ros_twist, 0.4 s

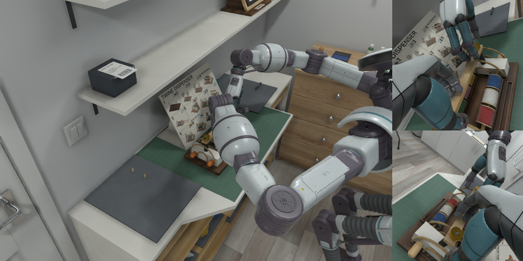R 683 253 167, -1 3 -100, -35 94 3, 76, tips 21 11 153, 34 106 155, 9 110 155. L 628 422 163, 1 0 -100, -82 57 -1, 45, tips 21 -25 153, 33 -90 155, 9 -91 154. Base. Camera -92 1229 1034, 57 -53 -63, -69 -73 -1

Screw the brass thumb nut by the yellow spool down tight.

right_twist: {linear: {x: -0.001, y: 0.000, z: -0.001}, angular: {x: 0.00, y: 0.00, z: 0.00}}
right_gripper: {position: 0.047}
right_thumb: {thumb_x: 0.000, thumb_y: 0.025, thumb_z: 0.000}
right_index: {index_x: 0.000, index_y: -0.033, index_z: 0.000}
right_middle: {middle_x: 0.000, middle_y: -0.036, middle_z: 0.000}
left_twist: {linear: {x: 0.000, y: 0.000, z: 0.000}, angular: {x: 0.00, y: 0.00, z: 0.00}}
left_gripper: {position: 0.046}
left_thumb: {thumb_x: 0.000, thumb_y: 0.000, thumb_z: 0.000}
left_index: {index_x: 0.000, index_y: 0.000, index_z: 0.000}
left_middle: {middle_x: 0.000, middle_y: 0.000, middle_z: 0.000}
cmd_vel: {linear: {x: 0.000, y: 0.000}, angular: {z: 0.000}}
